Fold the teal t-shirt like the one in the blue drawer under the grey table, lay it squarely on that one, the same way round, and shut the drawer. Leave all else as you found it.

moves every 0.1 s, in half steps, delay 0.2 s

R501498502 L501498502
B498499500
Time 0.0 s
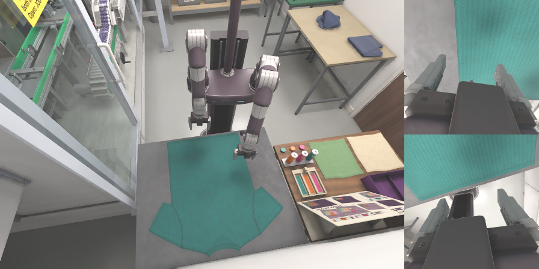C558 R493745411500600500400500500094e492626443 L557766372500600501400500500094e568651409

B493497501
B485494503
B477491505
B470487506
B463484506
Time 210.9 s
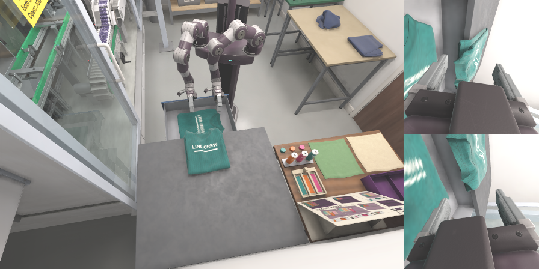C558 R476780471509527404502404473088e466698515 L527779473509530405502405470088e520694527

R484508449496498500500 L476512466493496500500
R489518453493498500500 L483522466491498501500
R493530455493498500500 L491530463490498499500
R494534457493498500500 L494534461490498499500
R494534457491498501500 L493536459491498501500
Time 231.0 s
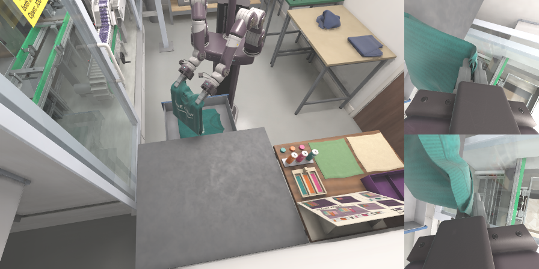C558 R456717469439550439465414464009e494628539 L490718435439550439464414464009e554640512

hold
L501498502497502499500
R500498500
hold
hold
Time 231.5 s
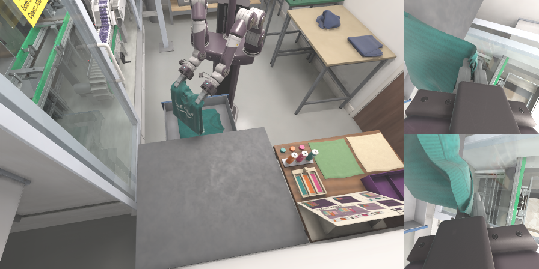C558 R456717469438550439465414464009e494628539 L490718435438550439464413465009e554640511

R501498502
hold
hold
R498500511499508498500 L486500504500508500500
R494500520499516498500 L474500507500516500500
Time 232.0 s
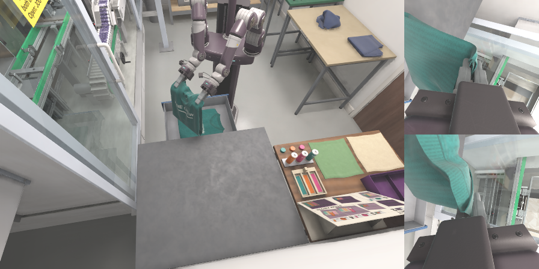C558 R456717469438550439465414464009e494628539 L490718435438550439464413465009e554640511

R493502523500520500500 L468502509500518500500
R493502523500520500500 L469502508500518500500
R493502523500518500500 L469502508499520498500
R494502525500518500500 L469500508499520498500
R494502525500518500500 L468502509500518500500
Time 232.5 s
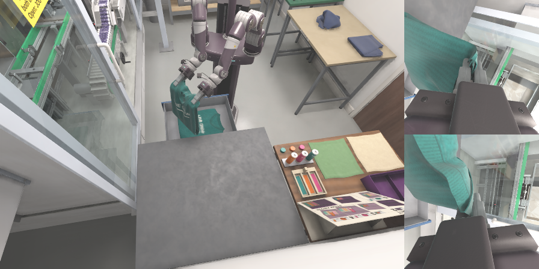C558 R454718473431550448460414470009e496629537 L483719436431550448460413470009e552643508

R494502525500520500500 L468502509500518500500
R493502523500520500500 L469500508498518501500
R495502522500518500500 L471500507498520501500
R495502522498518501500 L469502508500520500500
R494502525498518501500 L470502509500518500500
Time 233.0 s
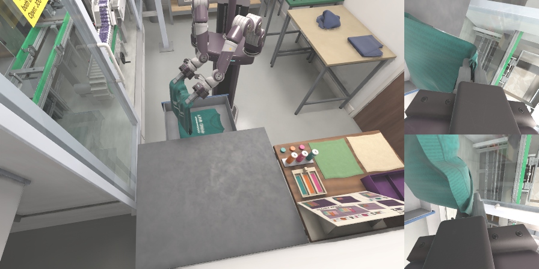C558 R452719479423551461455414477009e497630536 L473720438423550461455414477009e549647504

R494502525500518500500 L470502509498518501500
R494502525500520500500 L470502509498518501500
R496502524500520500500 L469500508500518500500
R496504524500518500500 L471500507500518500500
R495506522500518500500 L474506507497518499500
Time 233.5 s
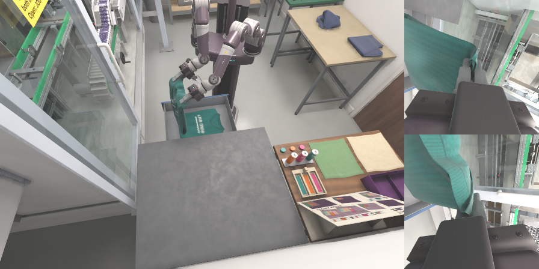C558 R451720486417550476452413486009e498631534 L464721440417550476452414486009e546652500

R496512519500516500500 L477510508498516501500
R497524514500510500500 L483522506500510500500
R496534509499506498500 L489534505498506501500
R497540507497504499500 L490542504498504501500
R499542506498504501500 L492542503
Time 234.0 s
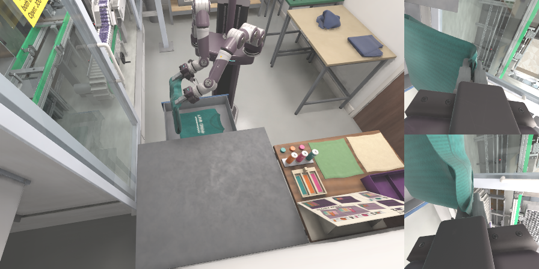C558 R449725490415550485451413490009e498635529 L458726441415551485450414491009e543661497

R499542506500502500500 L495540503498502501500
R500542504 L498542504
R500542504 L499542503
R501542502 L501542502499500498500
R502542503 L501540502
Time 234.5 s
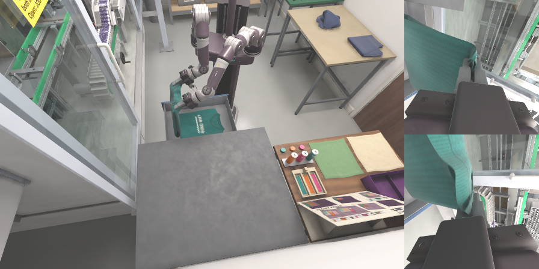C558 R448737490414550487451413492009e498644522 L456738441414550487451413492009e540671495

R502538503 L501538502
R502522503 L504524502
R502506503
hold
hold
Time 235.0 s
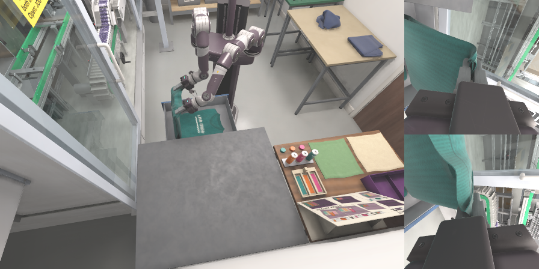C558 R448746490414550487451414492009e499651518 L456747441415550487450414492009e539676493

hold
L501498502
hold
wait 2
R505510504 L505510504498500501500
R508524505498500501500 L510524505498498501500
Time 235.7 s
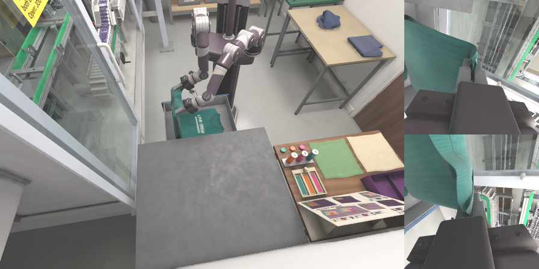C558 R448746490415550487450414492009e499651518 L456747441415550487450414492009e539676494

R513526506 L518526505
R518520505499498498500 L523520507
R526516507 L529516508499500498500
R531514508498500497500 L531514508501500497500
R533512507500500496500 L533512507501500497500
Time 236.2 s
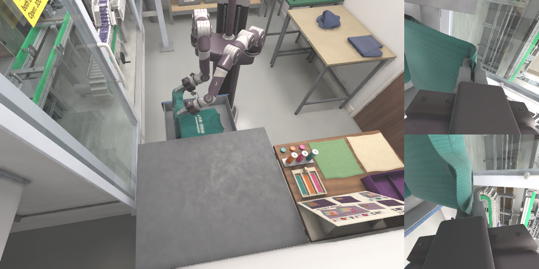C558 R451752491415550486450414492009e502656515 L460753442415550486451413492009e541678493

R531512508 L532512506500500496500
R530512507501502497500 L532514506
R530514507500502496500 L532512506
R530514507 L530514507500500496500
R530516507501500497500 L529516508
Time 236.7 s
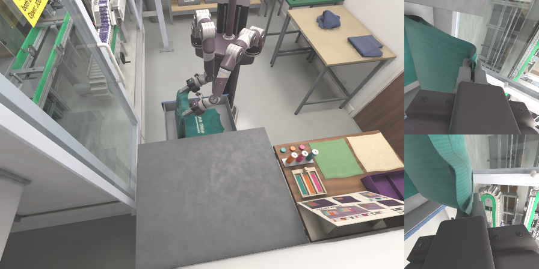C558 R460756493416552486448415492009e508658515 L468757443416552486449415492009e544676492

R530518507500500496500 L530516507500500496500
R530518507500500496500 L530518507
R529516508 L529518505501502497500
R529518508501500497500 L529518505500502496500
R528518506500500496500 L528518506500500496500
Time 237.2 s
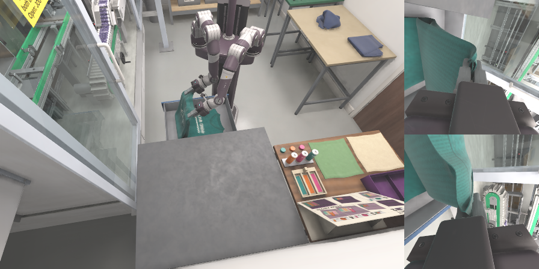C558 R469761494417555486446416491009e515662515 L477762445417555486446416491009e547676490

R528520506500500496500 L528520506500500496500
R526520507501500494500 L528520506500500496500
R525520506 L528520506500500496500
R527520504500502496500 L527520504500500496500
R528522506500502496500 L525522506500500496500
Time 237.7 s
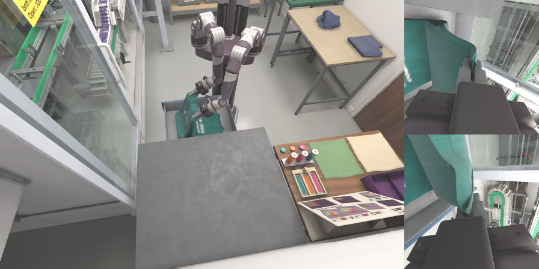C558 R475766495419557486444418490009e520666515 L484767446419557486443418491009e550678489

R526522507501500494500 L525522506501500494500
R525522506500500493500 L525522506501500494500
R525522506500500493500 L525522506500500496500
R525522506500500493500 L525522506500500496500
R525522506 L525522506500500493500
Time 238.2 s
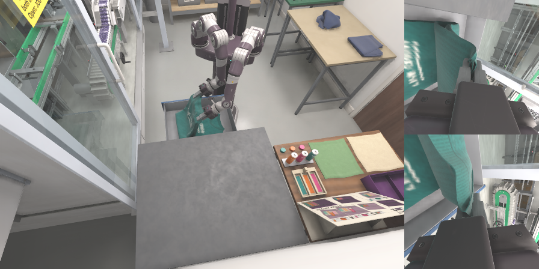C558 R482773496421561487440420490009e525671516 L490774447421560487440420490009e553680487

R524524508501500494500 L525524506500500493500
R523524507500500493500 L525524506500500493500
R523524507500500493500 L525524506
R523524507501500494500 L525524506500500496500
R525524506501500494500 L524522504500500493500
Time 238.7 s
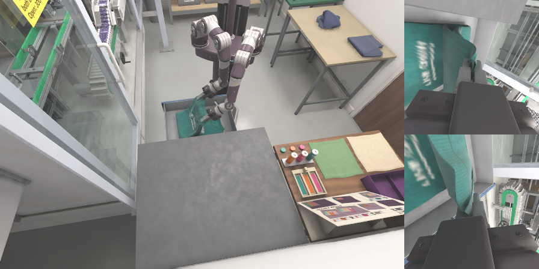C558 R489780497424564487437423490009e529675516 L497781448425564487437423489009e555683486

R523524507500500493500 L524524504500500493500
R522524505500500493500 L522524505501500494500
R522524505500500493500 L522524505501500494500
R520524506 L520522506498500494500
R512514504 L513514506500500496500
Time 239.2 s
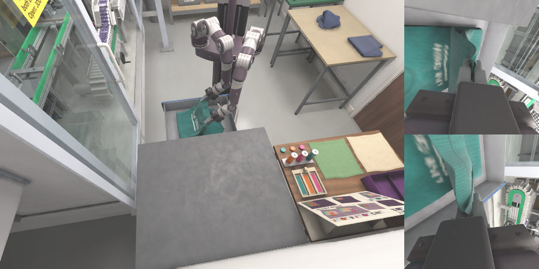C558 R495787498427568488433426489009e533680517 L504788449427568488433426489009e558687485

R504502502501500497500
hold
R499498503
hold
hold
